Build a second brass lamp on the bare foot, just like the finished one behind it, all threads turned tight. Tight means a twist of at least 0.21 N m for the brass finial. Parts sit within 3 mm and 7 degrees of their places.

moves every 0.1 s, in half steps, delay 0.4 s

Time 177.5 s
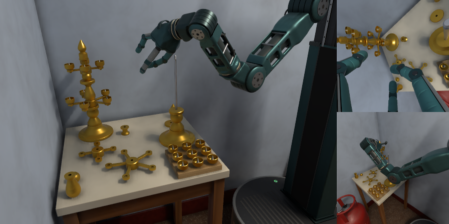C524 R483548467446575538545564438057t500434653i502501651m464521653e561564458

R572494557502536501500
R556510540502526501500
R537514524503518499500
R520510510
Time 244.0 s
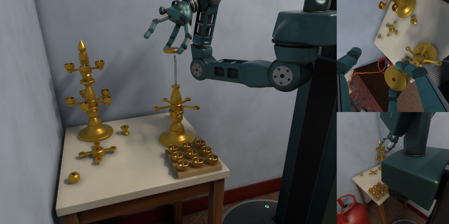C524 R498543481455583466580554525085t500422652i513507656m449530652e534570509

hold
hold
hold
R500522498
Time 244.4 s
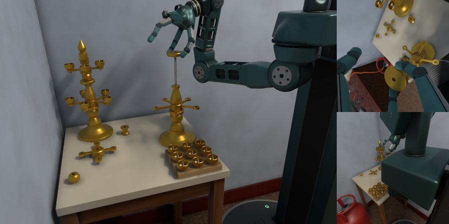C524 R499546482455583466580554525085t500422652i513507656m449530652e536574509

R500546498
R500576500
R500590500
R500590500
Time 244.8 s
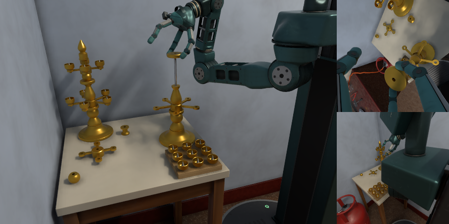C524 R499549482455583466580554525085t500422652i513507656m449530652e536575509

R502576500
R502554500
R500534500
R500514500
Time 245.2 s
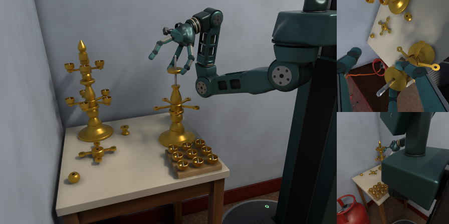C524 R499565482455583466580554525085t500422652i513507656m449530652e539593505

hold
hold
Ri506503500m490506499
R500500498i508504500m487507498
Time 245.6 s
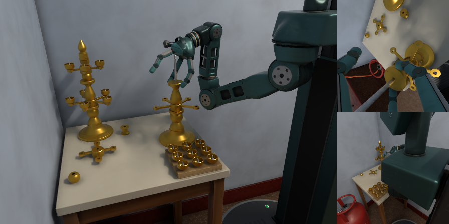C524 R499573482455583466580554525085t500422652i513507656m449530652e542601502

Rm485508497
R500502500502500500500m493504500
R500500500i500500498m501499501
R500500500m505497502
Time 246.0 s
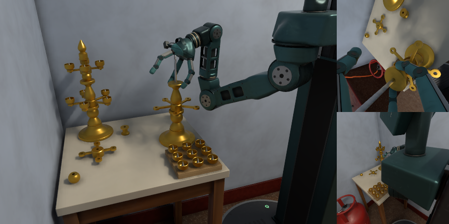C524 R499573482455583466580554525096t500422652i518510656m440535651e542601502

Ri499499498
hold
Ri500500499
hold
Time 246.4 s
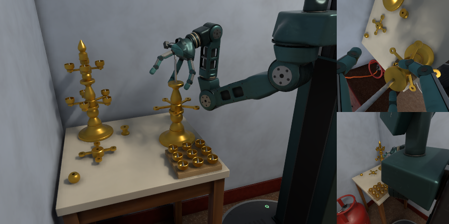C524 R499573482455583467580554525098t500422652i519511654m438536652e542601502

hold
R510492508
R520484516
R536480529
R541480535498500498500
R526474528488496490500
R500466518478492478500
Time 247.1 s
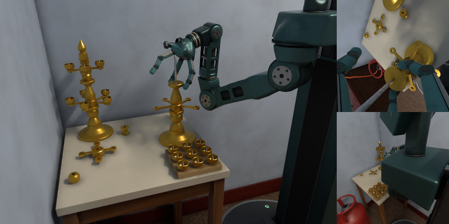C524 R500572483455583467580554525096t500422652i518511653m440535652e543599504

R480450510468490468500
R468436506461490461500
R454426501457494457500
R440424497457498455500
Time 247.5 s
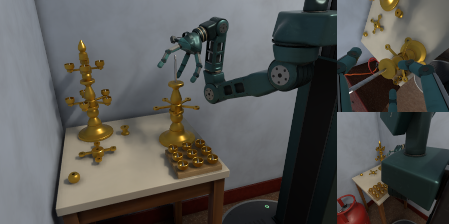C524 R506567489459583461582551524096t500422652i518511653m440535652e546593511

R420428487461504453500
R404436479467510452500
R396450470477518450500
R399466464487524448500
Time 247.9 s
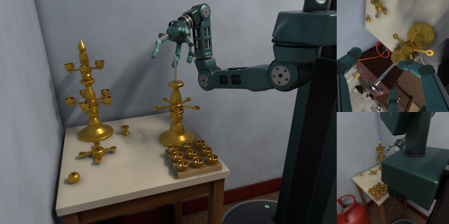C524 R499554489486576437593532517096t500422652i518511653m440535652e537575510

R405482459499530448500
R415498455509534450500
R423512449521536452500
R429526443529536456500
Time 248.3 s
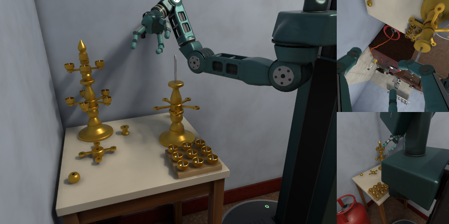C524 R481541484505562421600500506096t500422652i518511653m440535652e526554501

R433542435537534463500
R431558429542534469500
R433572427548530477500
R435582425550526485500
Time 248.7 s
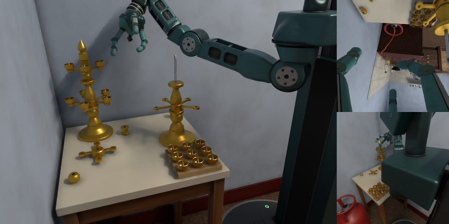C524 R462542473510566425590462479096t500422652i518511653m440535652e520536486

R437588427550520493500
R441592427548516499500
R443594429546514505500
R445596429544512511500
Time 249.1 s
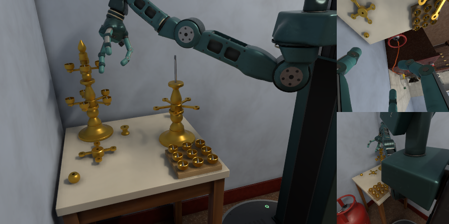C524 R451554461510581443576456451096t500422652i518511653m440535652e513532466

R449598431542510517500
R451600431540508521500
R453600433540504527500
R457602433540500533500
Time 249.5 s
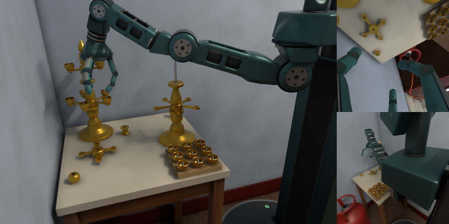C524 R437576445504597475568479430096t500422652i518511653m440535652e508543446

R463606435537498539500
R467604440535494545500
R475592452529490542500
R485574464525490538500
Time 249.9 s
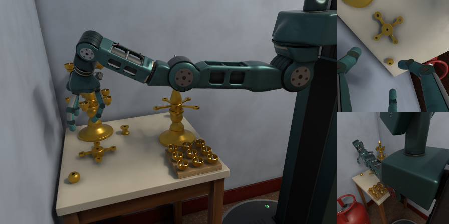C524 R428594434489599500567507426096t500422652i518511653m440535652e508564429

R492550478518490530500
R498534488512492520500
R498516496506496510500
hold
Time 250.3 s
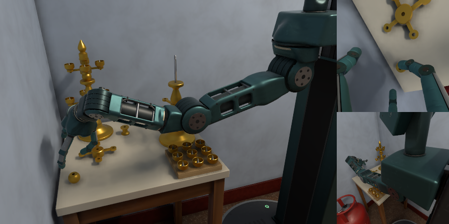C524 R421614423461590521563543435096t500422652i518511653m440535652e516590419

hold
hold
Rm509495500
Rm516491501
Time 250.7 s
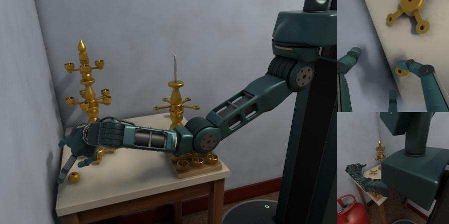C524 R420620420449582526559555442096t500422652i518511653m440535652e520597418

Rm515491501
Rm511494500
hold
hold
hold
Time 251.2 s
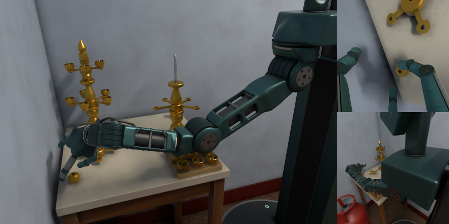C524 R420620420449582526559555441085t500422652i518511653m454526653e520597418

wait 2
R500520502
R500540504
R502546504
R500534502
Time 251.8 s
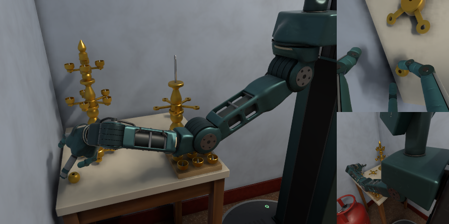C524 R420620420449582526559555441082t500422652i518511653m458524653e520597418

R500518500
hold
hold
hold
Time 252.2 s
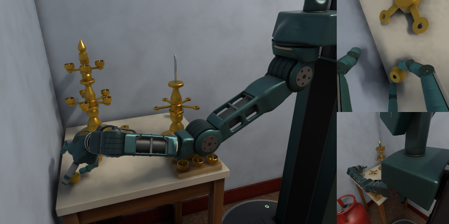C524 R420628421449582526559555441082t500422652i518511653m458524653e521600419

Ri493496501m512493500
hold
Ri492495500m511494500
Ri490494497m509495499
Ri488493495m513493498
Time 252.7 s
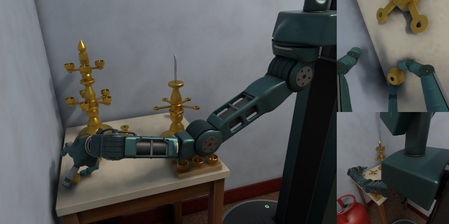C524 R420629421449582526559555441076t500422652i516509654m464521653e521600419

Rm514492497
Rm515491495
Rm515491495
hold
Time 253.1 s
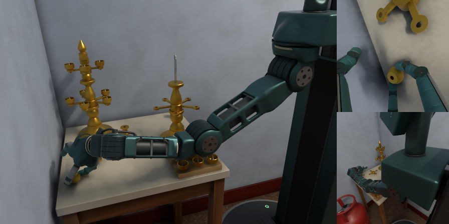C524 R420629421449582526559555441071t500422652i512507654m467519654e521600419

Rm515491495
hold
hold
R500492500
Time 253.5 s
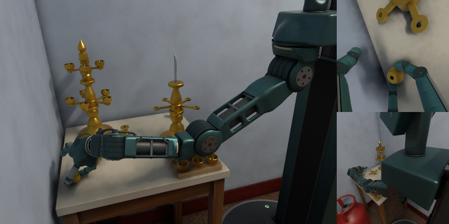C524 R420629421449582526559555441070t500422652i512507655m467519653e521600419

R500484500
R500480500
R500484500
R500488500
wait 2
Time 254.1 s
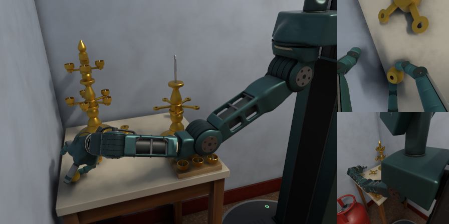C524 R420626421449582526559555442070t500422652i512507655m467519653e521599419

hold
R500496500
R500488500e500490500
R500476500e500478500
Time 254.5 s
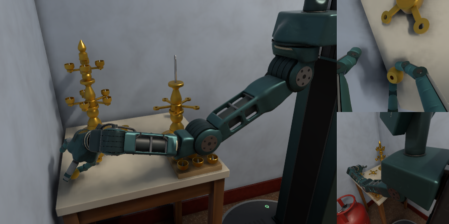C524 R420625421449582526559555441070t500422652i512507655m467519653e521599419

R502464500e500466500
R502454500e500458500
R500444500e500454498
R500452500e500456500
R500456500e500458500
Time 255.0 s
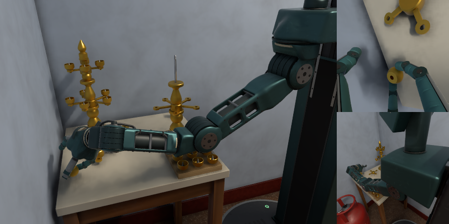C524 R420621421449582526559555441070t500422652i512507655m467519653e521595419

R500460500e502460500
R500460500e500460500
R502460500e502460500
R502456500e500458500
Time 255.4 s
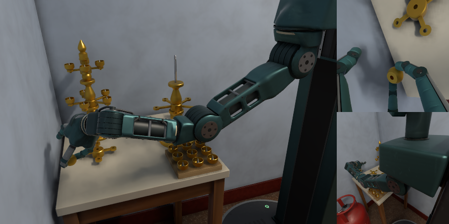C524 R420611421449582526559555441070t500422652i512507655m467519653e520586419

R500456500e500458500
R500458500e500458500
R500458500e500458500
R500458500e500458500
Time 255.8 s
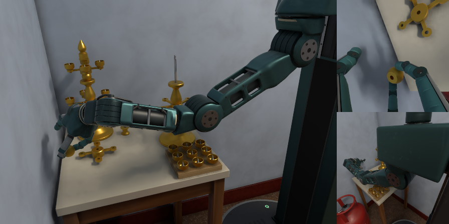C524 R420601421449582526559555441070t500422652i512507655m467519653e521577419

R500458500e500458500
R500458500e500458500
R500458500e500458500
R500458500e500460500
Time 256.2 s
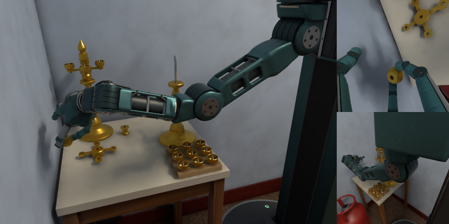C524 R420593421449582526559555441070t500422652i512507655m467519653e520568419

R500460500e500462500
R502468500e502464500
R502482500e502472500
hold
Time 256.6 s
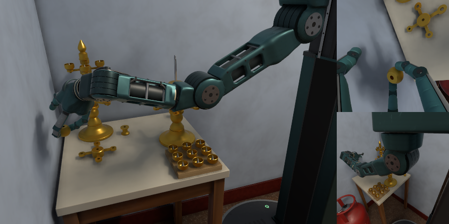C524 R420584421449582526559555442070t500422652i512507655m467519653e520560419

R500500500
hold
hold
hold
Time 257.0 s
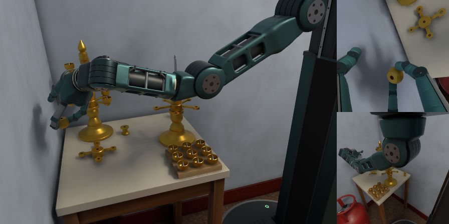C524 R420581421449582526559555441070t500422652i512507655m467519653e521554419

B498500500
B490500500
B476500500
B462500500
R510490502500500502500 B450500500
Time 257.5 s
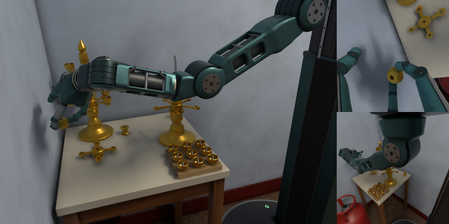C524 R420581421449582526559555441070t500422652i512507655m467519653e521554419

B442500500
B436500500
B435500500
B437500500
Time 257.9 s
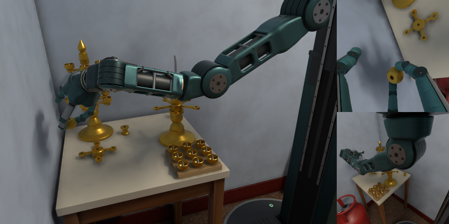C524 R433581425449582526559555442070t500422652i512507655m467519653e534554423

B443500500
B452500500
R496502500 B463500500
B477500500
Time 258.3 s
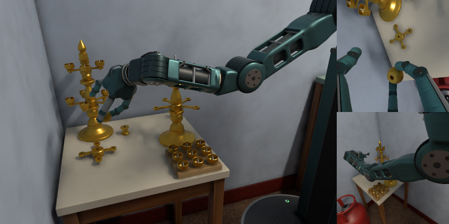C524 R456580431449582526559555442070t500422652i512507655m467519653e560554430

hold
hold
hold
hold
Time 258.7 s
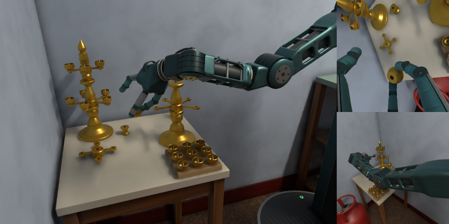C524 R475580437449582526559556442070t500422652i512507655m467519653e575555435

hold
hold
hold
hold
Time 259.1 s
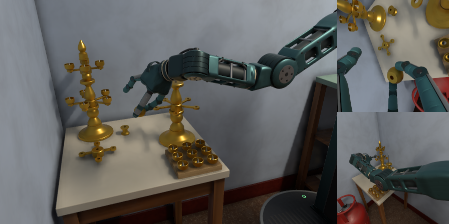C524 R474581437449582526559555442070t500422652i512507655m467519653e575554435

R502482514500504500500
R507460534500508500500
R513430556500512500500
R519414572500514500500
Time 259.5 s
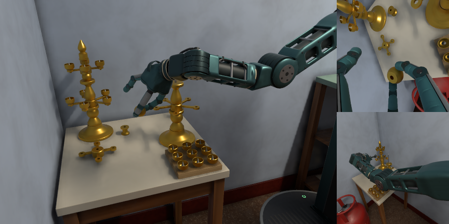C524 R474580437449582526559555442070t500422652i512507655m467519653e575554435

R525402580500512500500
R531404584500512498500
R535404585500510498500
R541408585502508500500
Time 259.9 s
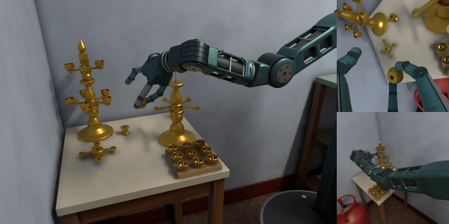C524 R477568447451582530555555437070t500422652i512507655m467519653e574554438

R549416589502508500500
R559430591500508500500
R565454587500508500500
R565478575
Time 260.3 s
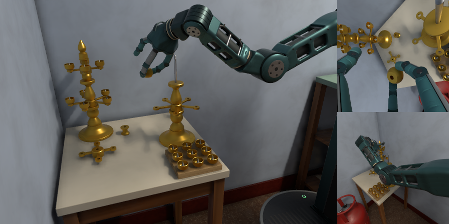C524 R483551463453582533551555434070t500422652i512507655m468519653e571552445

R553498553502504498500
R538510531
R520510510
R506504502500502500500
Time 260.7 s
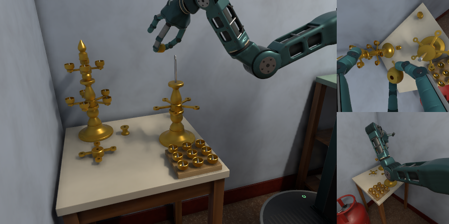C524 R495538481455582535547556432070t500422652i512507655m468519653e570554454

hold
hold
R506502486
R512506474
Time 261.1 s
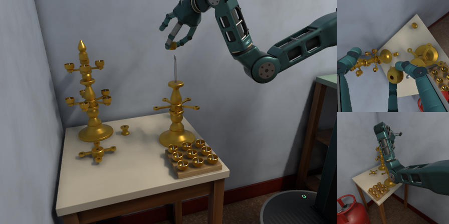C524 R502540486456582536547556431070t500422652i512507655m468519653e572557456

R512512472
R510514478
R506516488
R502514496
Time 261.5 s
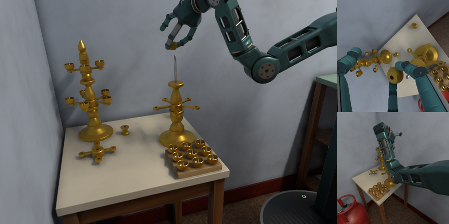C524 R503540485456582536546556431070t500422652i512507655m468519653e573558454

R500512502
R500510500498500500500
R500506500
hold
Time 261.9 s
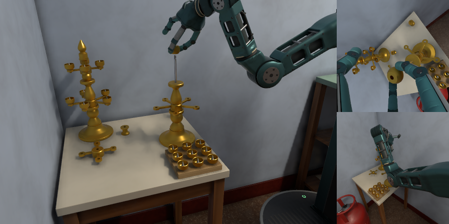C524 R505543481456582537546556431070t500422652i512507655m468519653e575561453

hold
hold
R502518500
R502542500
